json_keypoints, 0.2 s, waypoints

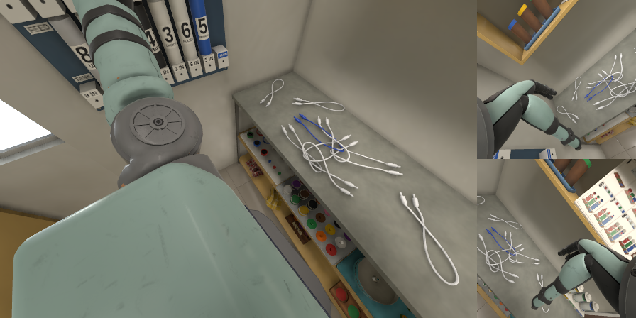R 404 22 1420, 0 0 -100, 100 0 0, 61, tips 13 -11 103, 13 89 104, 5 37 63. L 367 406 1420, 0 0 -100, -100 0 0, 81, tips 13 10 103, 18 -89 104, 3 -89 105. Base. Head 54 57. Camera 46 59 1476, 30 43 -85, 80 -59 -2
{"right": {"points": [404.7, 22.5, 1540.4, 364.0, 22.4, 1420.5, 444.9, 22.4, 1420.4], "thumb": [12.7, -10.6, 103.2], "index": [13.0, 88.9, 103.9], "middle": [5.3, 36.7, 62.8]}, "left": {"points": [366.9, 406.3, 1539.7, 316.5, 406.0, 1419.7, 417.1, 406.0, 1419.7], "thumb": [12.7, 10.3, 103.3], "index": [17.8, -89.0, 104.3], "middle": [3.4, -89.5, 105.3]}, "base": [0.0, 0.0, 0.000], "head": [0.935, 1.000]}

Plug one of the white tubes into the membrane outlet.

{"right": {"points": [405.3, 23.2, 1540.0, 364.7, 23.0, 1420.1, 445.2, 22.9, 1419.9], "thumb": [12.6, -10.3, 103.3], "index": [13.4, 89.0, 104.3], "middle": [5.3, 36.7, 62.7]}, "left": {"points": [367.4, 406.9, 1539.3, 317.1, 406.7, 1419.3, 417.7, 406.7, 1419.3]}, "base": [-11.0, -40.4, 0.117]}
